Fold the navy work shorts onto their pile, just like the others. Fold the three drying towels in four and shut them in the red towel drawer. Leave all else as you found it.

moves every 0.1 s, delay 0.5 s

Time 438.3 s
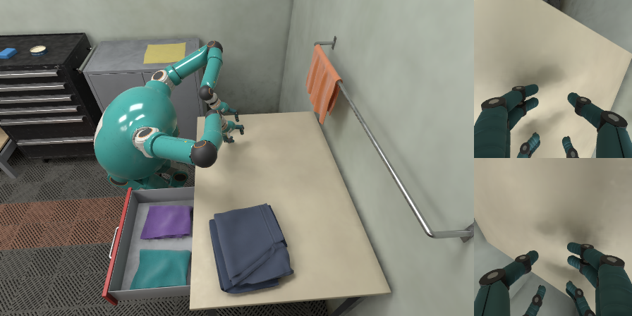C548 R501737500544582538417553482044t500469645i512530646m488530647e474672406 L494738527553585508583447517044t500531645i512470646m488470646e471669594

R507494498500501496500t500496500i500505500m500504500 L508494503500501496500t500505500i500495500m500495500
R516488497501502493500t500490500i500510500m500510500 L517487507500502492500t500510500i500490500m500490500
R524483495502502489500 L526481511500504489500i500491500
R528480494502503486500 L532477513501505486500
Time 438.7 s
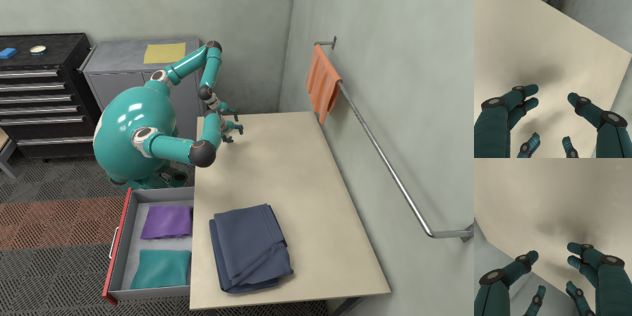C548 R502737500544582538417553482044t500469645i512530646m488530647e473672406 L495738527552585508583447517044t500531645i512470646m488470646e471669594

R531478493502503484500 L535476514501505484500
R532478494502503484500 L535476514500505484500
R532480494502504485500 L534477515500505484500
R532481494502504485500 L534479514500505484500e489502517
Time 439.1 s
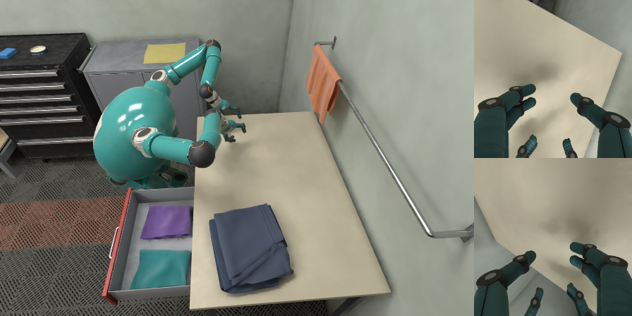C548 R508733499552576538422561485059t500461645i512537646m488537647e472672404 L501733529561579506578439515060t500539645i512462647m488462647e468668598

R533483493502503484500 L534480513501505484500
R533484493502503484500 L534481512501505484500
R532486493502504484500e503506500 L534484513500504484500
R533486494502503484500 L534485513500504483500
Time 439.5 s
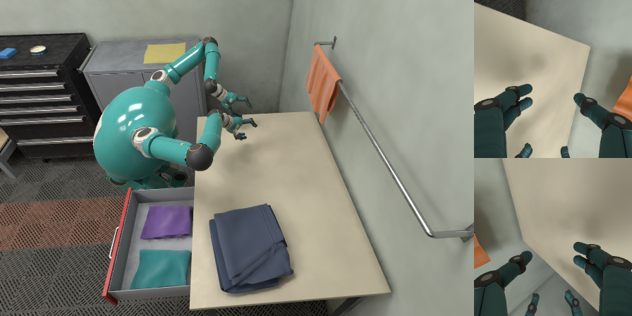C548 R524722496572559536439579491064t500459645i512539646m488540647e471673402 L519722536579561501561421508064t500541645i512460646m488460646e464669607

R533487495502502484500 L534485512501503483500
R533489495502501484500 L534486512501502484500
R533489495502500483500 L534488511501502484500
R533490495502500483500 L533489511501502483500
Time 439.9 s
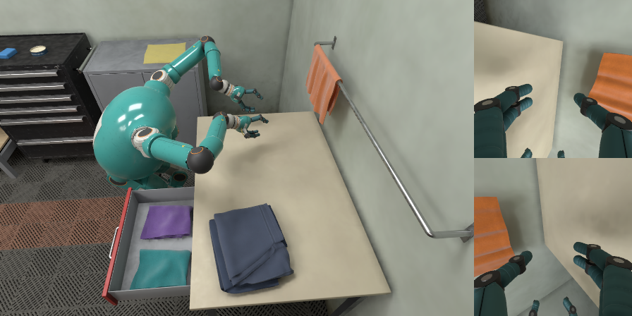C548 R536716493584543534456590495064t500459645i512539646m488540647e472675401 L532715541590544496544410504064t500541645i512460646m488460646e460672613

R533490495502500484500 L533489510501501483500e506513499
R534490496502500483500 L533489510501501483500
R535491497501500483500 L534489510501501483500
R535493497501500484500 L534491510501502483500
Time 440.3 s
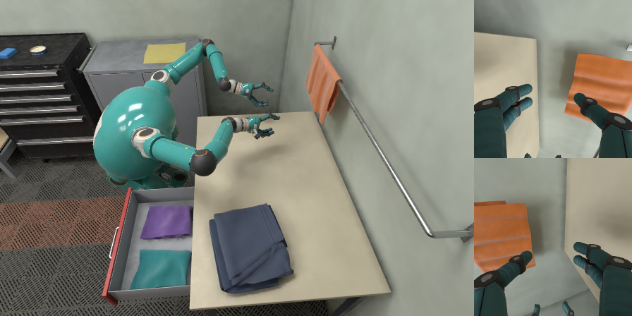C548 R551710491592521533479598498064t500459645i512539646m488540647e474681402 L547708546597522493522402501064t500541645i512460646m488460646e460677616

R535492497502500483500e510521512 L533491510501502483500
R534494497502500483500e511520515 L532492510502501484500e513518490
R531495498501500485500 L530493509501501485500
R528495498501500486500 L527495507501501486500
